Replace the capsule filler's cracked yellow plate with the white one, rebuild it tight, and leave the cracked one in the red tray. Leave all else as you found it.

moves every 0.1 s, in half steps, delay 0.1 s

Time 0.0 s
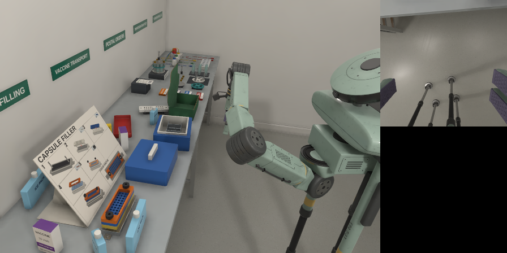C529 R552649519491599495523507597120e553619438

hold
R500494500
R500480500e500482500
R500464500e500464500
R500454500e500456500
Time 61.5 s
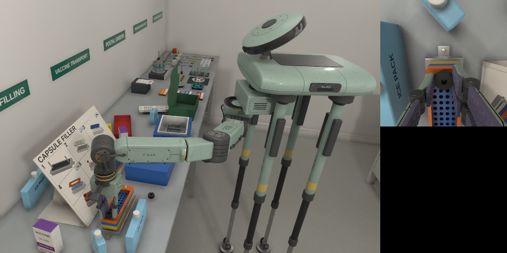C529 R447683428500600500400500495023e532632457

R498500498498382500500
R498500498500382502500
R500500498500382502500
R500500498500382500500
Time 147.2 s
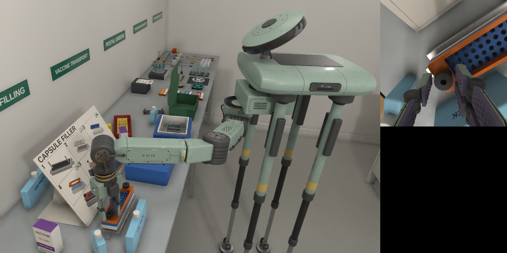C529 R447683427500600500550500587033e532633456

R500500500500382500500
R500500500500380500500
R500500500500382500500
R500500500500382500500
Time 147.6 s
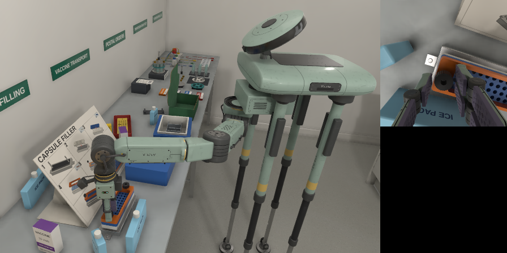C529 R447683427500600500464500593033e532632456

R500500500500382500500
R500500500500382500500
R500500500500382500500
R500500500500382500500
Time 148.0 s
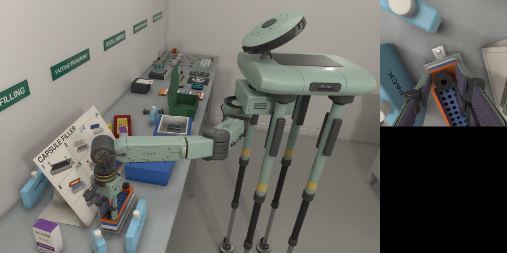C529 R447683427500600500405500530033e532630457

R500500500500382500500
R500498500500382500500e502496502
R500500500500382500500
R500500500500382500500
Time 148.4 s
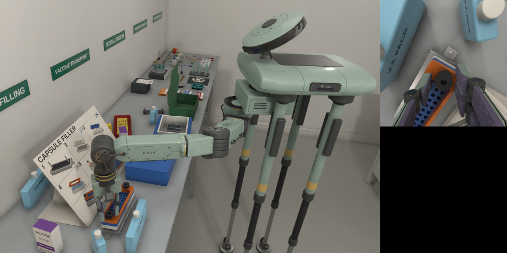C529 R447683427500600500417500444033e532628457

R500500500500398500482
R500500500500480500500
R500500500500570500500
R500500500500610500500
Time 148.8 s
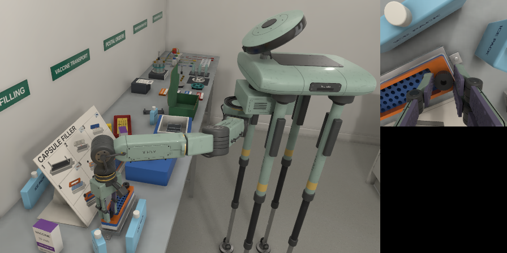C529 R447683428500600500427500432024e532628458

R500500500500616500500
R500500500500620500500
R500500500500620500500
R500500500500618502500
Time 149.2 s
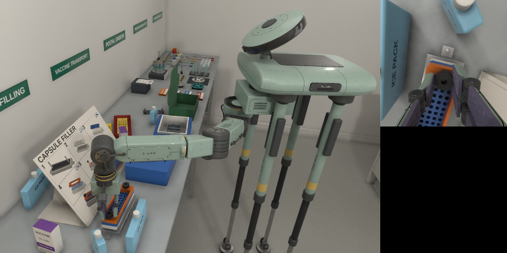C529 R447683428501600500401501515023e532630457

R498500500500616500500
R498500500500618500500
R498500500500618500500
R498500500500616500500
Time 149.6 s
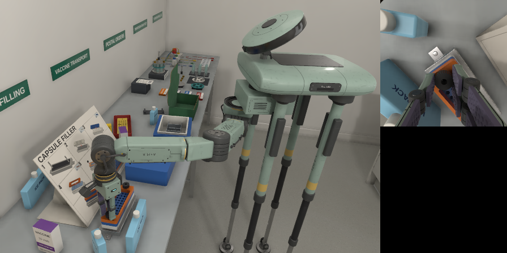C529 R447683427500600499449501586023e532632456

R498500500502618500500
R498500500500618500500
R500500502500620500500
R500500502502620500500
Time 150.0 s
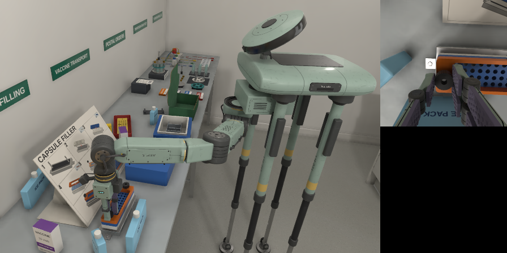C529 R447684427500600499535500594023e532634456

R500500502502620500500
R500500502500618500500
R500500502500620500500
R500500502502618500500
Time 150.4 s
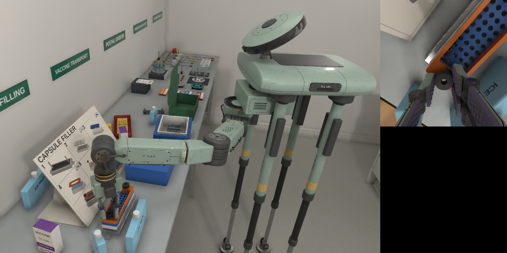C529 R447684427500600499595500530023e532635456

R500500502500616498500
R500500502500620498500
R502500500500620500500
R502500500500618498500
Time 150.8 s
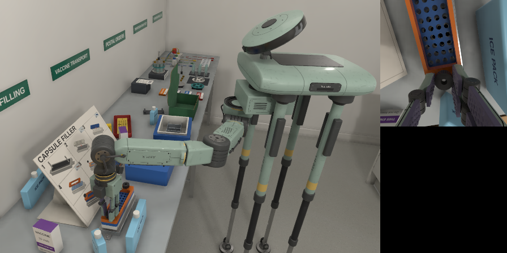C529 R447684427499600500583500445023e532636455

R502500500500610498500
R502500500500570500500
hold
R502500500500504498500
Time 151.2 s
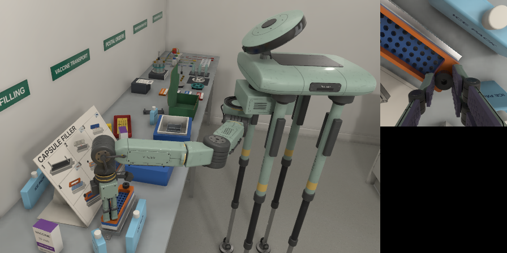C529 R447684428500600500544500410023e532637455

hold
hold
R502500500500448500510
R502500500500398500509
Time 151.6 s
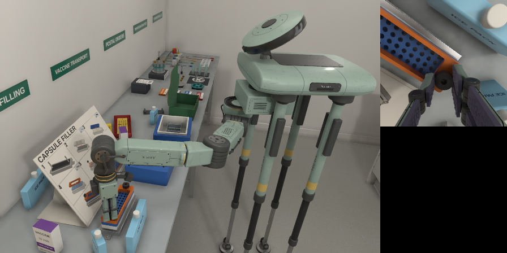C529 R447684428500600500556500417025e532637455

R500500500500382500500
R498500500500382500500
R498500500500382500500
R500500500500384500500
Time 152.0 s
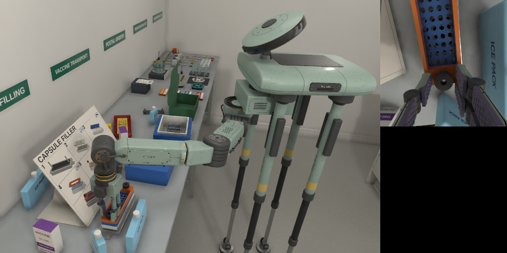C529 R447684428500600500600500492033e532635456

R500500500500382500500
R500500500500382500500
R500500500500380500500
R502500500500384500500
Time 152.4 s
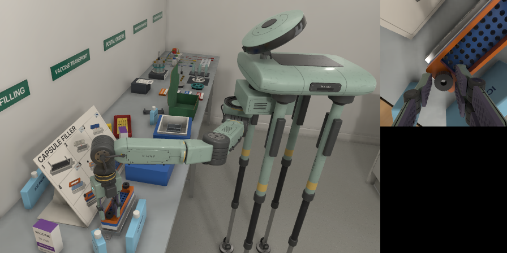C529 R447684428500600500568500573033e532634456

R500500500500382502500
R500500500500380502500
R500500500500382500500
R500500500500382500500
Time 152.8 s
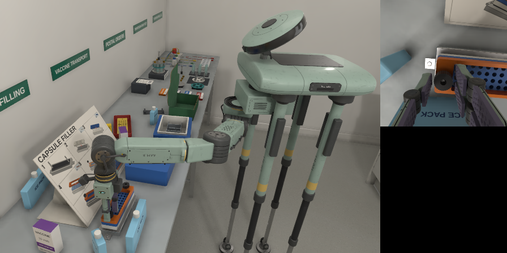C529 R447684428500600500485500599033e532632456

R500498500500382500500
R500498498500382500500
R500500500500384500500
R500502500500382500500
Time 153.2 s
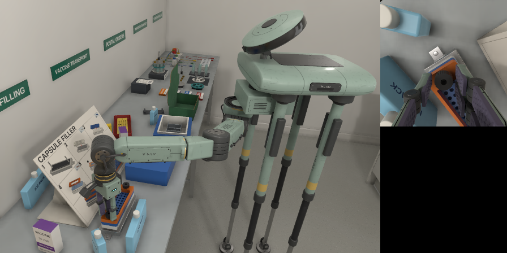C529 R447684427500600500414500551033e532631457

R500500500500380500500e502496502
R500500500500384500500
R500500500500382500500
R500498500500382500500
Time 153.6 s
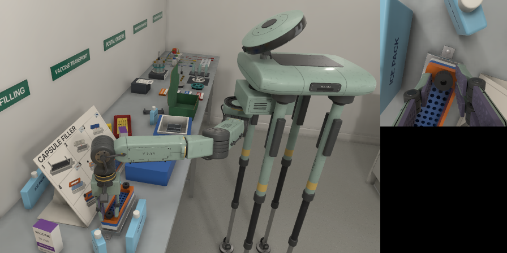C529 R447684427500600500407500464033e532629457

R500500500500382500500
R500500500500400500482
R500500500500484500500
R500500500500570500500
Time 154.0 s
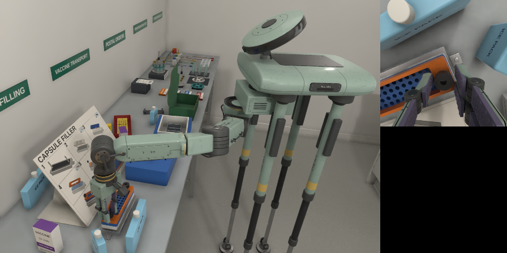C529 R447684428500600500442500419025e532627458

R500500500500610500500
R500500498500618500500
R500500498500620500500
R500500498500618500500
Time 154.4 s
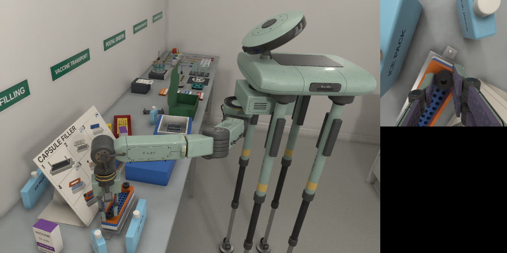C529 R447684428500600500400500491023e532630457

R500500498500620500500
R498500500500618500500
R498500500500618500500
R498500500500616500500
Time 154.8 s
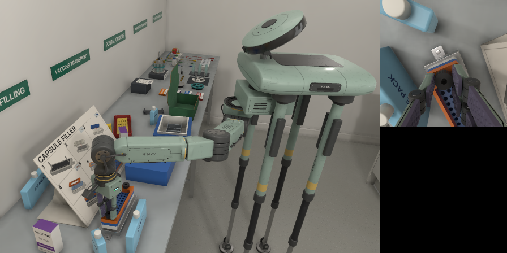C529 R447684427500600500431500573023e533632456

R498500500500618500500
R498500500500618500500
R498500500500618500500
R498500500500618500500
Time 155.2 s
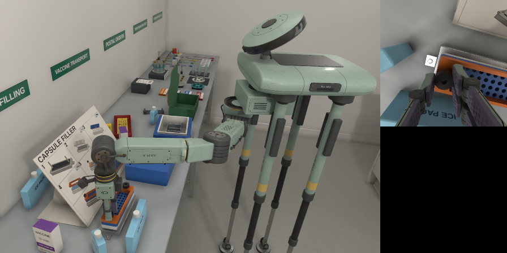C529 R447684427500600500513500599023e533633456

R498500502500620500500
R498500502500618500500
R500500502500616500500
R500500502500618500500
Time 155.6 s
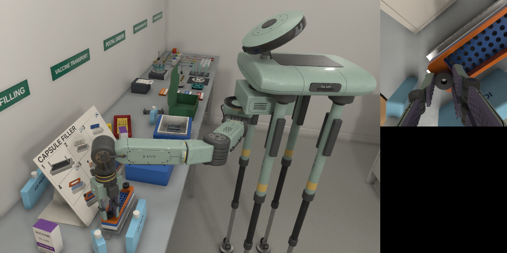C529 R447684427500600500586500552023e532635456

R500500502500620500500
R500500502500620500500
R500500502500618500500
R500500502500616500500
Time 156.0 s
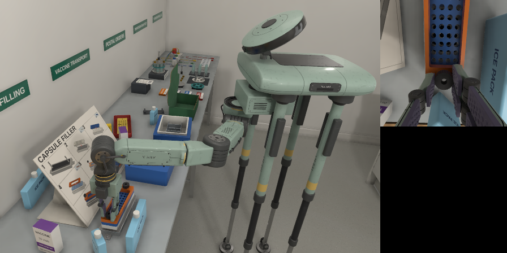C529 R447684427500600500593500464023e532636456

R502500502500616500500
R502500502500612500500
R502500500500568500500
R502500500500522500500
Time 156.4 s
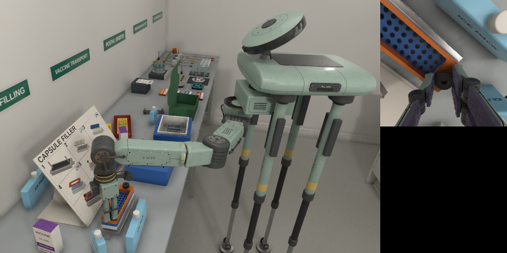C529 R447684427500600500545500411023e532637455

hold
hold
R502500500500450500510
R502500500500400498509
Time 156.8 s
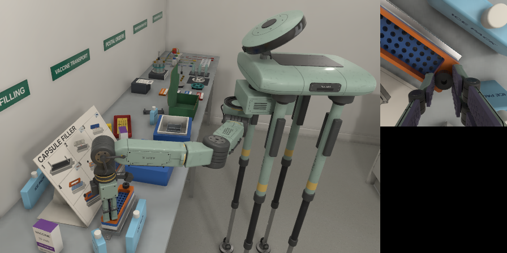C529 R447684427500600500557500418025e532637455

R500500500500382500500
R498500500500384500500
R500500500500380500500
R500500500500382500500
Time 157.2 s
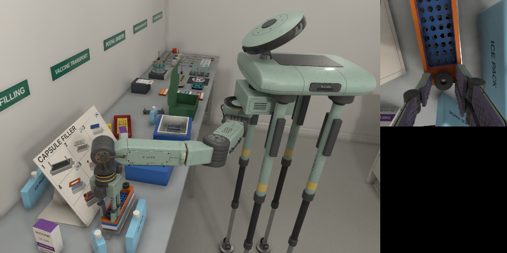C529 R447684427500600500600500492033e532636456

R500500500500382500500
R500500500500382500500
R500500500500382500500
R500500500500384500500
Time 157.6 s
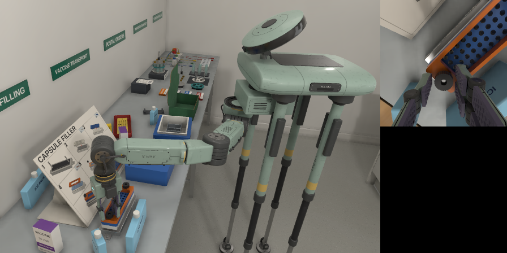C529 R447684428500600500568500573033e532634456

R500500500500382500500
R500500500500384500500
R500500500500380500500
R500500500500382500500
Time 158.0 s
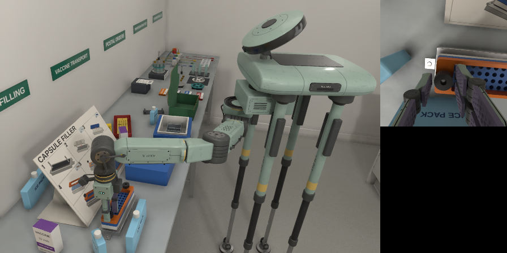C529 R447684427500600500485500599033e532633456

R500500500500382500500
R500500500500382500500e502498500
R500500500500382500500
R500500500500384500500
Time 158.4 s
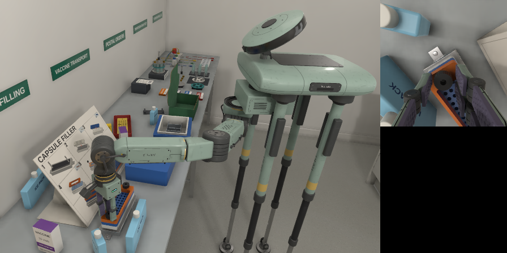C529 R447684427500600500414500551033e532632456

R500500500500382500500
R500500500500382500500
R502500500500382500500
R500498500500382500500
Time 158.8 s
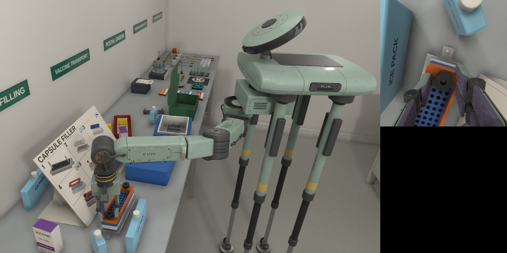C529 R447684428500600500407500464033e533629457

R500498500500382500500
R500500500500396500482
R500500500500482500500
R500500500500570500500
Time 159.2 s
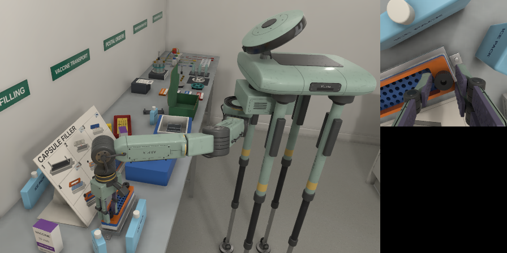C529 R447684427500600500442500418029e532628458

R500502500500612500500
R500502498500618500500
R500502498500620500500
R500502498500620500500
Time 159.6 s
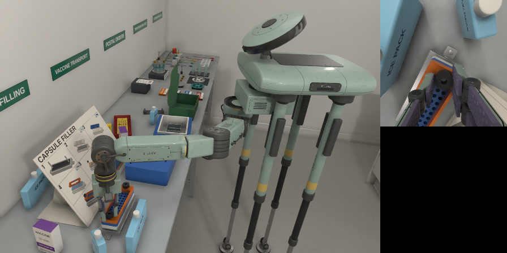C529 R447684428500600500400500492024e533630457

R500502498500618500500
R498502498500618500500
R498502500500616500500
R498502500500616500500
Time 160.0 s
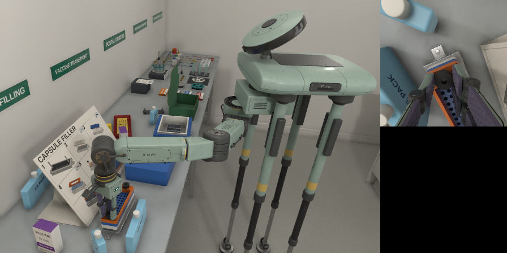C529 R447684427500600500431500572023e532632456

R498502500500620500500
R498502500500618500500
R498502500500620500500
R498502500500620500500
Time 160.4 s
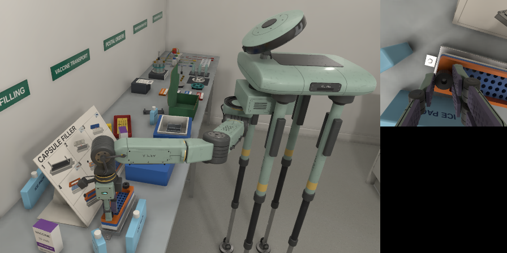C529 R447684427500600500514500599023e532634456

R498502502500618500500
R498502502500618500500
R500502502500620500500
R500502502500620500500
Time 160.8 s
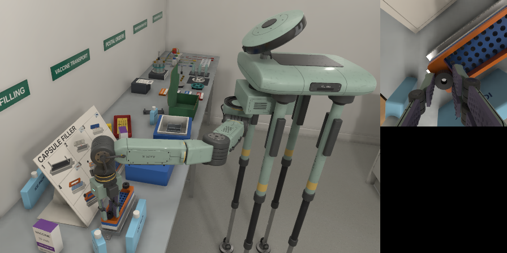C529 R447684427500600500591500541023e532635456

R500502502500618500500
R500502502500618500500
R500502502500620500500
R502502502500620500500
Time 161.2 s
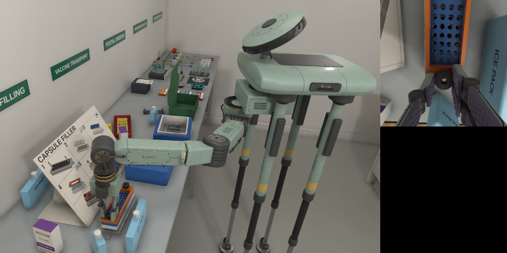C529 R447684427500600500594500465023e532636455

R502502502500618500500
R502502502500610498500
R502500500500570498500
R502500500500526498500
